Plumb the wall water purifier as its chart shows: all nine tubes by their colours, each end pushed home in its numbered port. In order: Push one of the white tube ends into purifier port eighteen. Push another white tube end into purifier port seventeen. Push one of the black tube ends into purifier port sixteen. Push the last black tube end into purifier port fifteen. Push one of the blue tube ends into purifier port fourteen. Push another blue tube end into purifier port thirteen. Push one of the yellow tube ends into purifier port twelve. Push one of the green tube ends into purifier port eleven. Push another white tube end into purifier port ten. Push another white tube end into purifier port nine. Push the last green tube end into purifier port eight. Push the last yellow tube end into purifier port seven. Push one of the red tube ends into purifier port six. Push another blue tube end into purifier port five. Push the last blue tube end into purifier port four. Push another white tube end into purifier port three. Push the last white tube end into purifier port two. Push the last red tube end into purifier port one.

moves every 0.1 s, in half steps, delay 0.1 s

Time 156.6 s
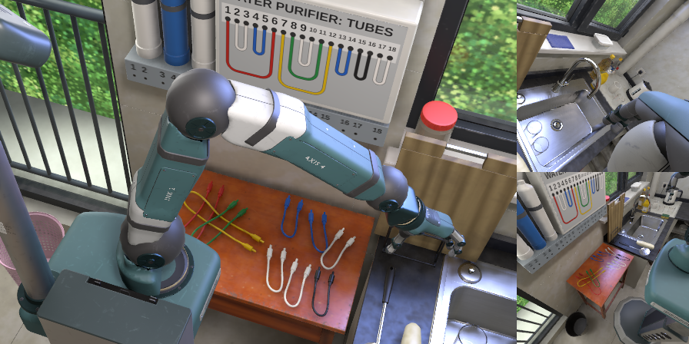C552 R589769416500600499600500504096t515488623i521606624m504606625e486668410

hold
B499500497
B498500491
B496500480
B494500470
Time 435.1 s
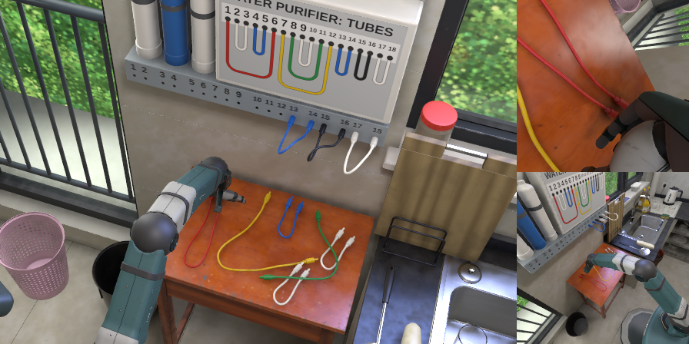C552 R502891534568572510436553555015t515526624i515568626m506543574e457799442

R498490489515536514500
R499494492512528511500
R499496494508518509500
R500496497506512505500
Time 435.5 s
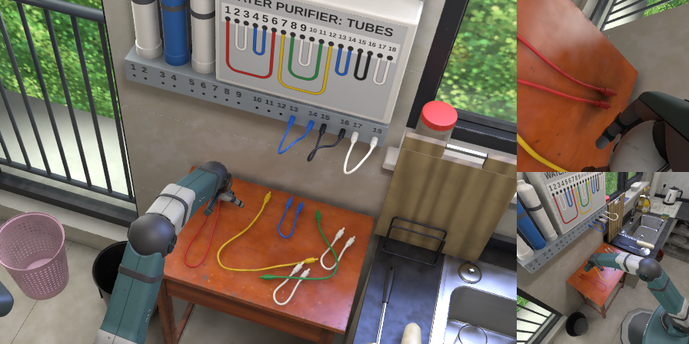C552 R502889532561579500450539578015t515526624i515568626m506543574e457795438

hold
hold
hold
R503500500
R504498501503502500500t500501500
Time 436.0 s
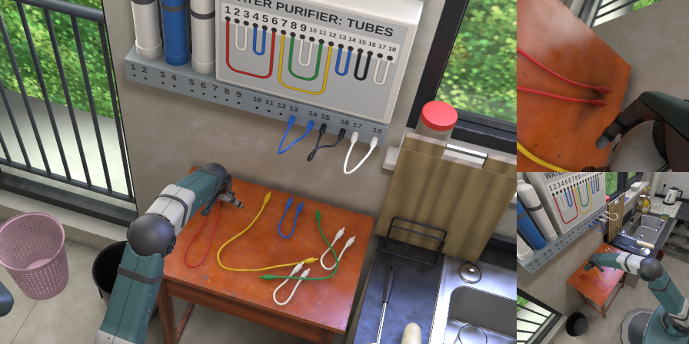C552 R502889532560580500452536580015t515526624i515568626m506543574e456795438

R508496503506512505500
R512494504512526511500
R516492505515536516500
R518492506520544520500i500499500
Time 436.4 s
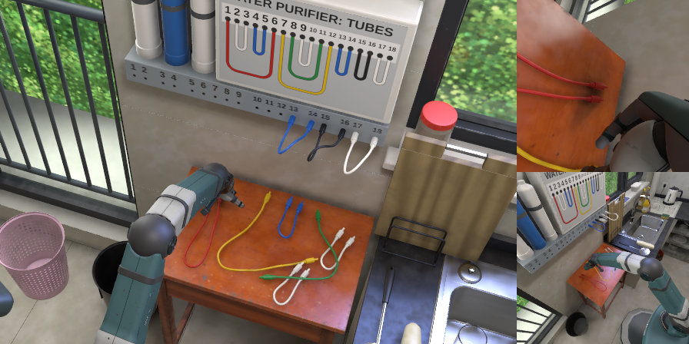C552 R503888532558582498458531585014t515526624i515568626m506543574e457795438

R520490507522550524500
R522490507525552527500
R525490507527554528500
R526492505528554529500t500501500i500499500
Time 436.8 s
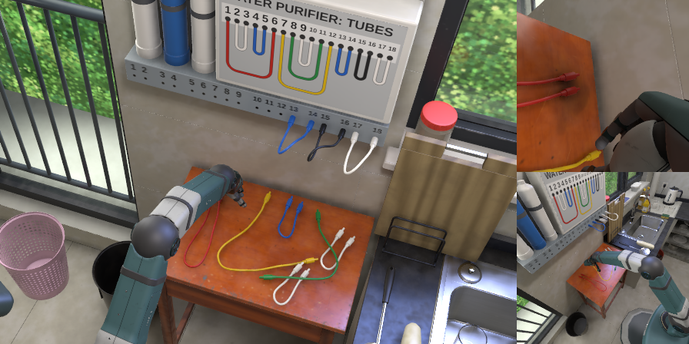C552 R507887533542591494486512598014t515526624i515567626m506543574e459795437

R526494505528552529500
R525498504528550529500
R525502504530550530500
R525506504530550533500
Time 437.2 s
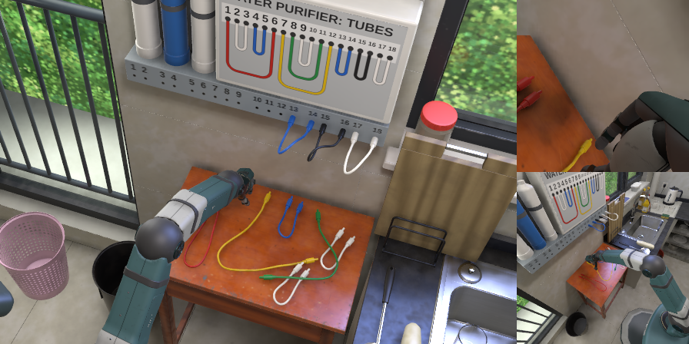C552 R511886534521598502523493597013t516527624i515566626m506543574e461795435

R526512502530550533500
R524516501533548533500
R524520501533546533500
R524524501535546534500
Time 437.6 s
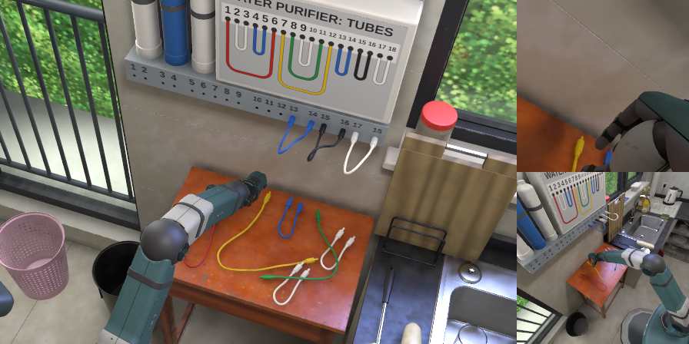C552 R515888536502598520558483580012t516527624i515566626m506543574e464795435

R524528501535544534500
R523532500536544535500
R523536500535542537500
R523536500538540536500
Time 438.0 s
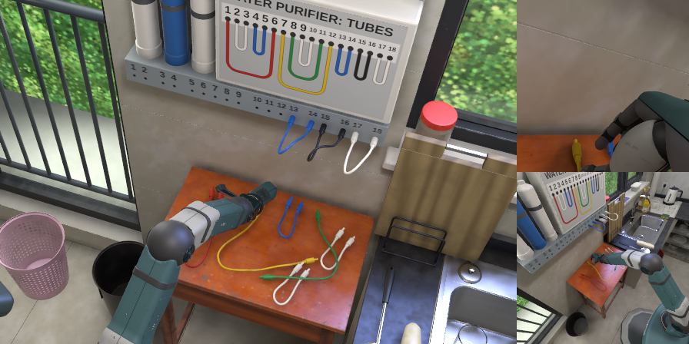C552 R520894537488587548586485549012t516527624i515566626m506543574e468800437

R523536500535536534500
R520532500531532531500
R517526500528526526500
R513522500524520521500
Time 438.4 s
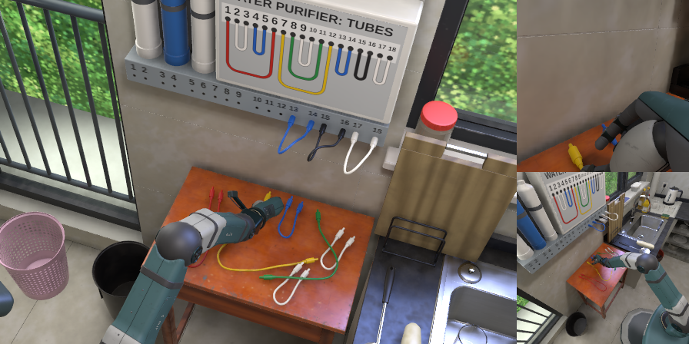C552 R524900538484569571597497524012t516527624i515566626m506543574e471805440

R510516500516514515500
R506512499510510510500
R504504498505506506500
hold
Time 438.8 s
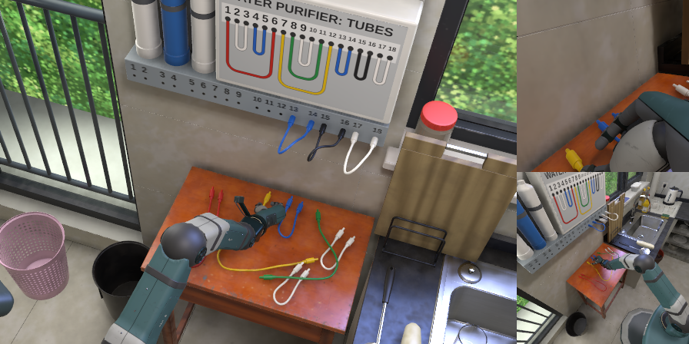C552 R525903539485560579599504515012t516527624i515566626m506543574e472808441

R503500500500500500500
R500500500
R500500503
R500502510
R504508521502500501500t500498500i500502500
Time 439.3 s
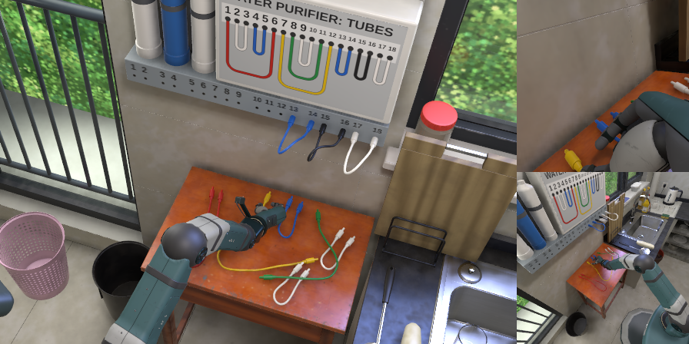C552 R525903539485559580599505515012t516527624i515566626m506543574e473808441

R506514535500498500500
R506516545498496499500
R503522542500496497500t500499500
R500526533
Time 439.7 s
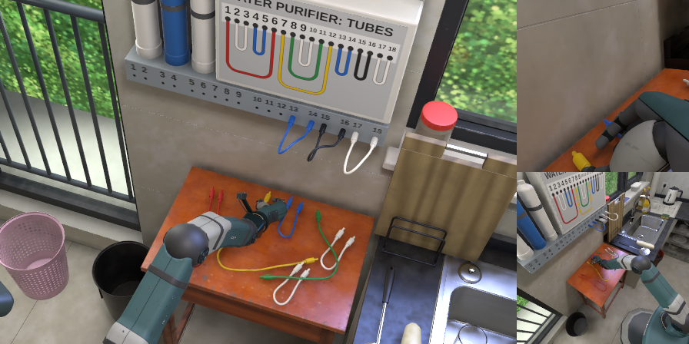C552 R526905545484559579599505516015t515526624i515568626m506543574e473813445

R500526520500498500500
R500520513
R500516507
R498512506
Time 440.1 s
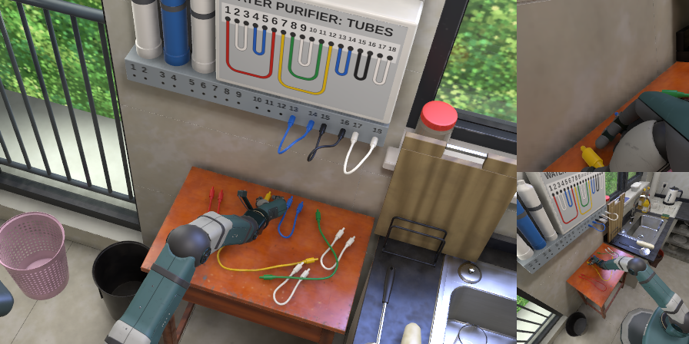C552 R527910550483559579598505518015t515525624i515568626m506543574e474819448

R500508503
hold
R500506500500500500500i499502500
hold
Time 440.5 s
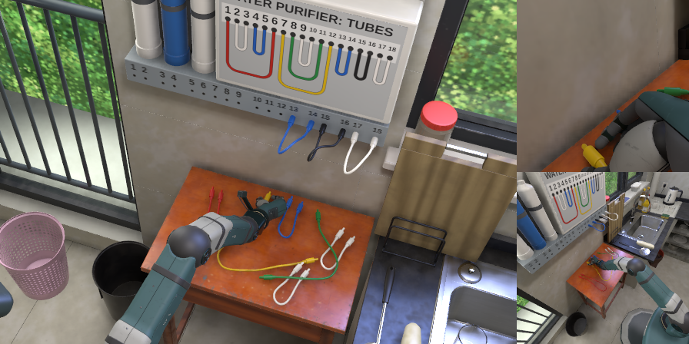C552 R527911551483559579598505518015t515525624i516567625m506543574e475821449

hold
Rt500505500i499497500
Ri499496500
Rt500505500
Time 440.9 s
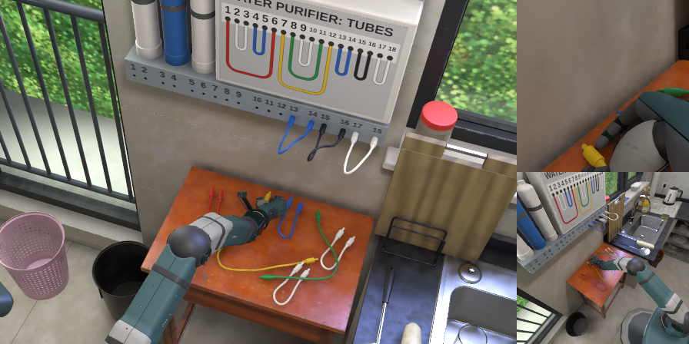C552 R527911551483558579598504518012t515528624i516567625m506543574e475821449

Rt500505500i500495500
Rt500504500i500494500
Rt499505500i500494500
Rt500503499i500496499
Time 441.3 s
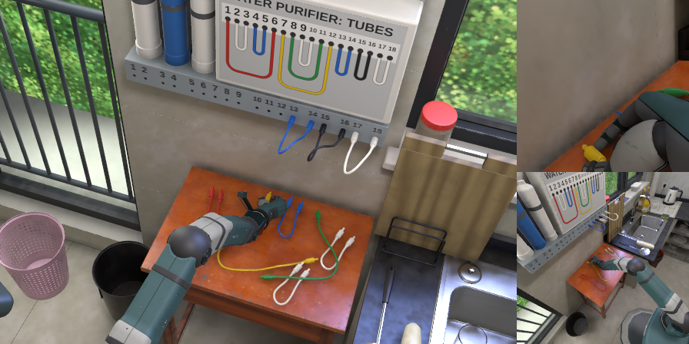C552 R527911551483558579598504518006t515532625i516564626m506543574e475821449

Rt500506498i501493497m500500498
Rt501510497i501489496m500500497
Rt501509497m500500497
Rt501510497m500500497
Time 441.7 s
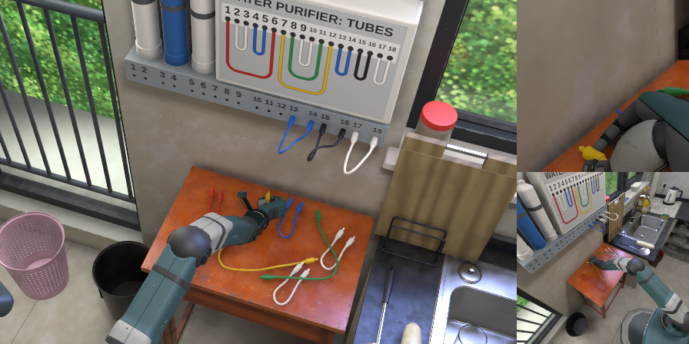C552 R527911551483558579598504518003t516534624i516561625m506544572e475821449

Rm500500497
R496504499i501491497m500500497
R483504500503498500500m500500497
R466506502507498500500
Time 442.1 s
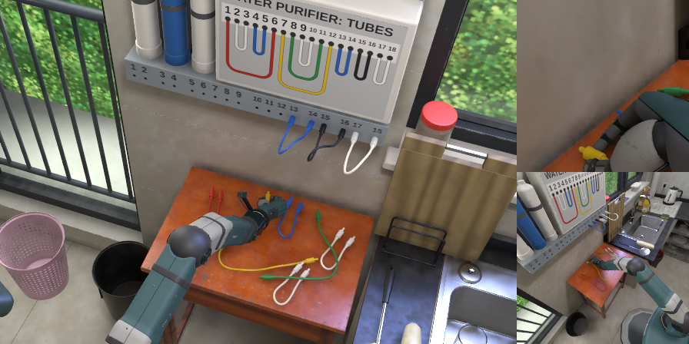C552 R526911551483558579598504518003t516535624i516561625m507544569e475821449

R448508503512496501500m500500497
R432508506516494502500
R425508506519494502500t500508498m500500497
R427508507518494503500
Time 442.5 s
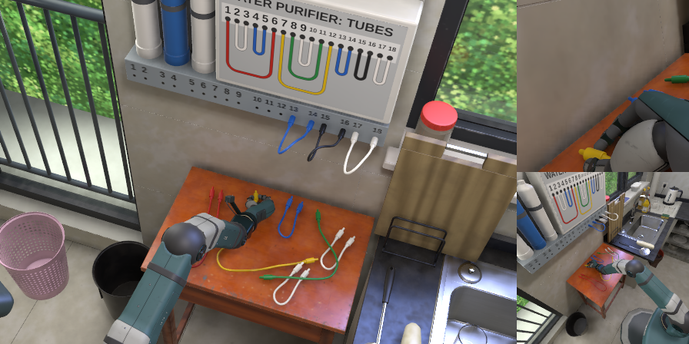C552 R516912552481550584598502521002t516535624i516561625m507544566e471820450

R439508504513494502500
R455508503509496504500t500505498i501493498m500501499
R473506502t500502499i500497499m500501500
Rt500499500i500501500m500500501
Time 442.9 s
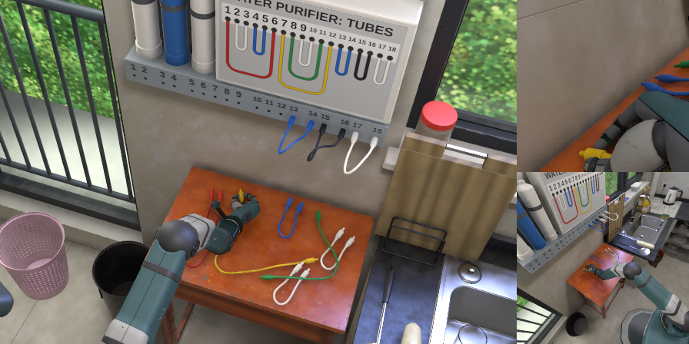C552 R505912553477542588597502524002t516536624i516561625m507544564e468821452

Rt500496500i500503500
R497504500500500500500i500503500
R499504502
hold
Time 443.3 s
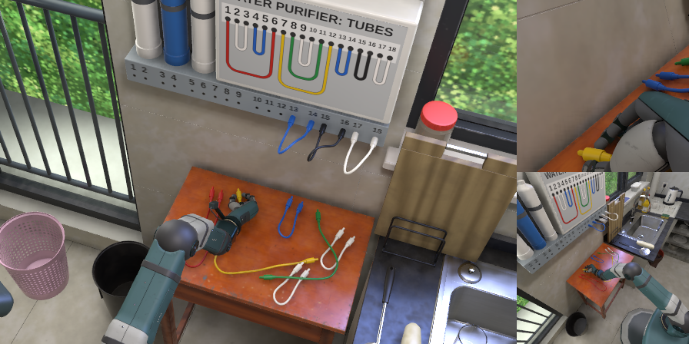C552 R505912553477542588597502524006t516532624i516563625m507544565e467821453

Ri499503500
hold
Ri499503501
Ri499503501
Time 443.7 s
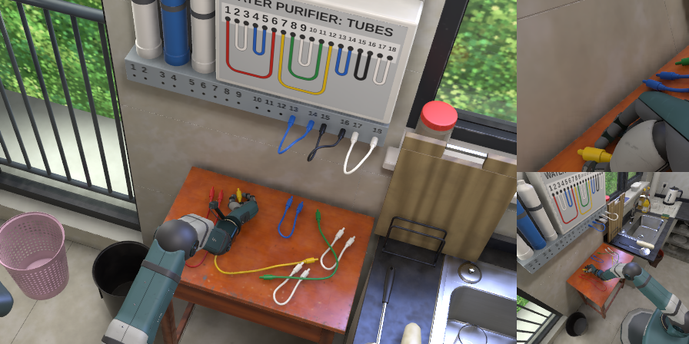C552 R505912553477542588597502524007t516532623i516563624m507544565e467821453

Ri499504501
R500502500496500499500i499504501m500499500
R500500500491498498500
R502496501487496498500i499504501
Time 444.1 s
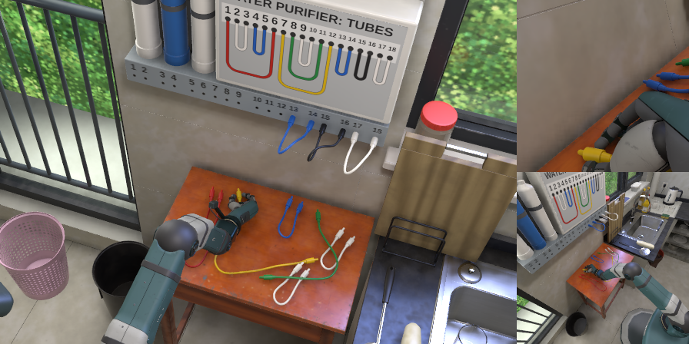C552 R504912553477544587597502525007t516532623i516564625m507543565e467820452

R502494501481496495500i499504501
R502492501478494493500i499504501m500501500
R503490500478492493500
R503490500482494494500t500498501i500499500m500500501
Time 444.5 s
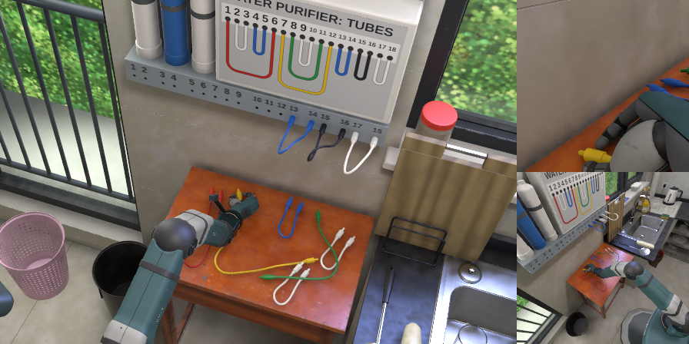C552 R505911553476555580596502528009t516532623i515568626m507544565e466817451

R502492501486494495500t500497501i501497500m500501503
R502502501490496497500m500500504
R502510501t499498500
Rm500498505
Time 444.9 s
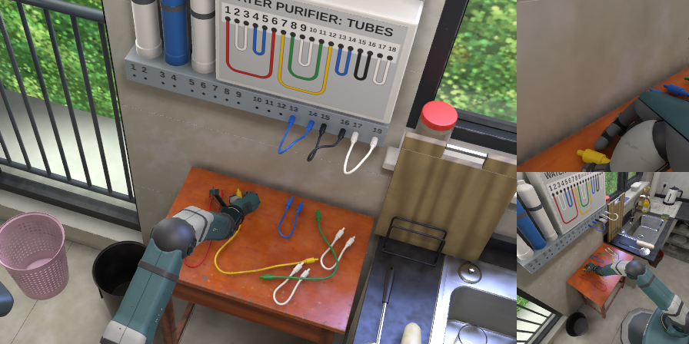C552 R505911553475563573595502531010t516529624i516566626m507544568e466815450

Ri499500500
Rt500499500
Rm499501502
Rt500505500i500494500m499501503
Rt500505500
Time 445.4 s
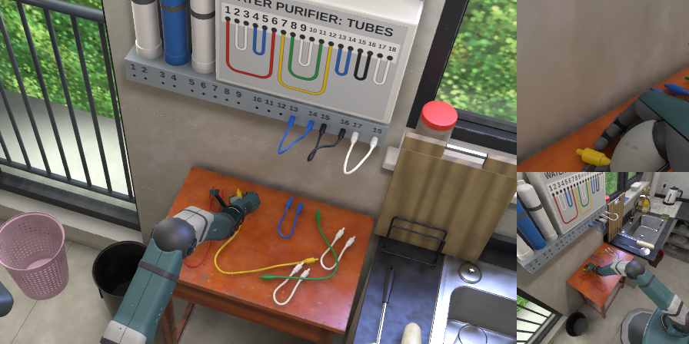C552 R505911553475563573595502531011t515528624i515565626m506543573e466815450

R498504499i500493499m500501501
Rt500504500i501493499
Rt500499500i500498499
Rt500503499i500495499
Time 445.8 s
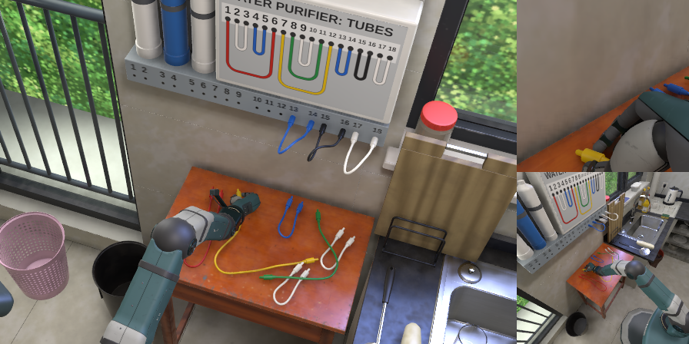C552 R505911553475563573595502531004t515533625i516560626m506544574e466815450

Rt500507498i501491497m500500497
Rt501511497i502489497
Rm500500497
Rm500500497
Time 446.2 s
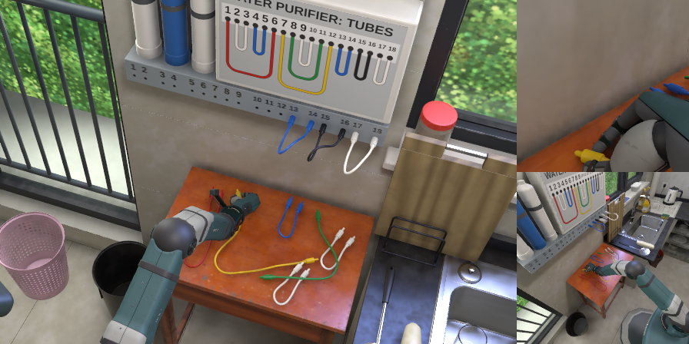C552 R505911553475563573595502531003t516533624i516558626m506544572e466815450

Ri501490496m500500497
R492504497508502503500t500510497m500500497
R482508494516504505500
R474510491524506508500m500500497
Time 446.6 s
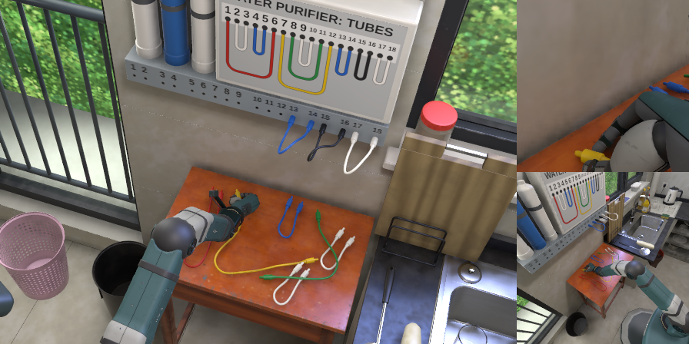C552 R504911553475560576595502530003t516533624i516558625m506544568e466815450

R470510490528506509500
R472510491524504508500
R478508493518502506500t500507498i501492498m500500498
Rt500502499i500497499m500501500
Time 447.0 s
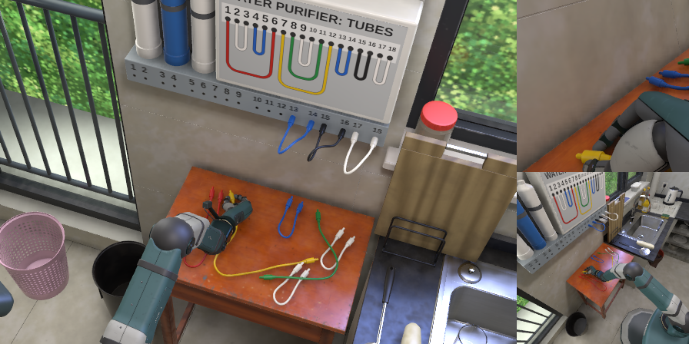C552 R499912551475545586596502527003t516534624i516559625m506544566e465817452

R494506498t500499500i500501500m500500501
R496506499502500501500t500497500i500503500
Rt500495500i500505500
hold
